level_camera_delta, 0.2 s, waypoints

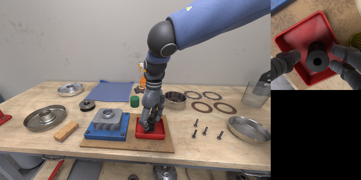R 69 365 377, 0 100 0, 60 0 80, 52, tips 0 -38 176, 15 37 178, -15 37 177. Camera 431, 0 47 88, 100 0 0

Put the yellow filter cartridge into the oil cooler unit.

R500485500500500500503t500499501i500502500m500502500
